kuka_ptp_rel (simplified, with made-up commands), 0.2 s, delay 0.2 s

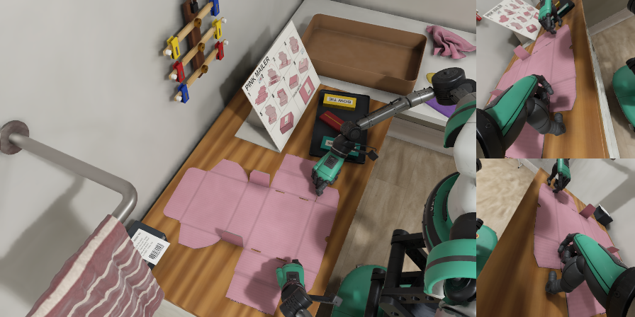R joints 35 69 -60 112 93 -38 -45, 386 -177 3, 2 9 -100, 36 93 9, 28, tips 16 17 107, 16 77 107, 6 43 74, -10 40 66, -21 39 60. L joints 32 69 -57 113 92 -40 -45, 383 182 1, 2 -8 -100, -35 93 -8, 28, tips 16 -17 107, 16 -77 107, 6 -43 74, -10 -40 66, -21 -39 59. Torso joints 295. Base. Camera 323 652 1195, 26 -56 -79, -93 -38 -4

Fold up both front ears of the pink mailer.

R: PTP_REL {A1 0.08, A2 -0.13, A3 0.01, A4 -0.15, A5 0.01, A6 -0.12, A7 0.00}
R: GRIP(28.6)
L: PTP_REL {A1 0.03, A2 -0.11, A3 0.02, A4 -0.23, A5 0.14, A6 -0.09, A7 -0.18}
L: GRIP(28.5)
